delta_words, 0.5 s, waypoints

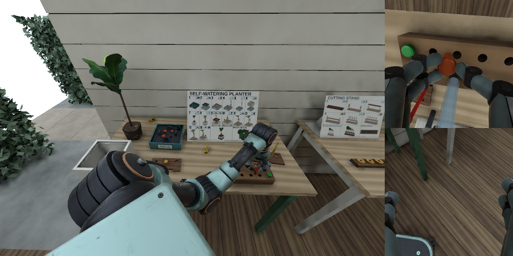R 351 654 -131, 58 63 52, 72 -10 -69, 126, tips 0 -75 146, 12 74 147, -12 74 147. L 312 581 402, 17 99 1, -99 16 2, 15, tips 0 16 145, 12 -16 146, -12 -16 146. Base. Head 53 39. Camera 1498, 0 63 78, 100 0 0

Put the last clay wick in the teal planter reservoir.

R left 1 tipaway 0t500500500i500500500m500500500 L left 136 up 36 away 79 tipaway 11 ccw 12 tipright 5 close 15t500492497i500506498m500506498 B500500500
